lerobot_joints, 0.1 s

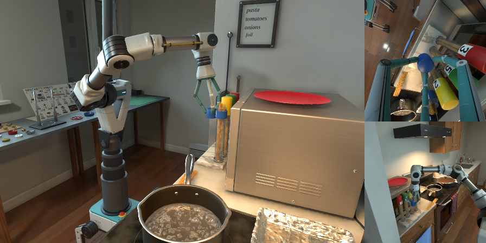R joints 133 20 -111 72 -64 87 -131, 627 -17 1132, 21 0 -98, 98 -2 21, 40, tips 0 -27 199, 23 13 199, -23 13 199. Torso joints 278. Base. Camera 949 -994 1384, -41 86 -29, 90 44 2
{"j1.pos": 132.7, "j2.pos": 19.5, "j3.pos": -110.6, "j4.pos": 72.5, "j5.pos": -64.5, "j6.pos": 86.7, "j7.pos": -131.3, "grip.pos": 23, "thumb_x.pos": 0.0, "thumb_y.pos": -26.6, "thumb_z.pos": 198.8, "index_x.pos": 22.6, "index_y.pos": 13.3, "index_z.pos": 199.1, "middle_x.pos": -22.9, "middle_y.pos": 13.2, "middle_z.pos": 198.7, "t1.pos": 277.6, "forward.pos": 0.0, "left.pos": 0.0, "turn_left.pos": 0.0}

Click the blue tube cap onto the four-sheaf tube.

{"j1.pos": 136.4, "j2.pos": 21.4, "j3.pos": -110.6, "j4.pos": 65.0, "j5.pos": -62.6, "j6.pos": 93.6, "j7.pos": -139.7, "grip.pos": 15, "thumb_x.pos": 0.0, "thumb_y.pos": -15.7, "thumb_z.pos": 196.1, "index_x.pos": 8.4, "index_y.pos": 4.6, "index_z.pos": 194.4, "middle_x.pos": -10.3, "middle_y.pos": 6.2, "middle_z.pos": 195.4, "t1.pos": 277.1, "forward.pos": 0.0, "left.pos": 0.1, "turn_left.pos": 0.0}
